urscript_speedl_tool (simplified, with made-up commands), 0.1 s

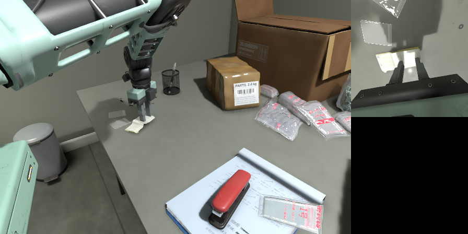R -132 419 699, 0 100 0, 48 0 88, 30. Camera 443, -3 52 85, 100 5 0

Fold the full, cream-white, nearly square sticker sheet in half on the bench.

speedl(in_tool([0.002, -0.001, 0.036, 0.00, 0.00, 0.00]), a=5)
rq_move(185)
